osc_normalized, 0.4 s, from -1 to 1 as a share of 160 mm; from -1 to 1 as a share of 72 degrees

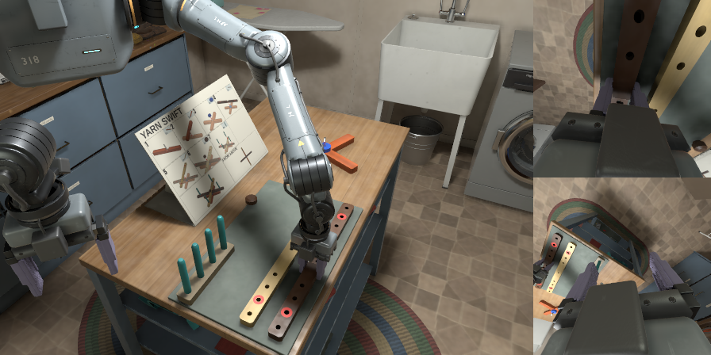R 659 -10 330, 0 0 -100, 0 -100 0, 94. L 557 435 23, 0 0 -100, -76 -65 0, 34. Base. Camera 1119 132 789, -75 26 -61, 35 94 -3

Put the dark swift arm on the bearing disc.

[0.000, 0.000, 0.000, 0.000, 0.000, 0.000, -1.00, -0.013, 0.005, 0.112, 0.000, 0.000, 0.000, 1.00, 0.000, 0.000, 0.000]
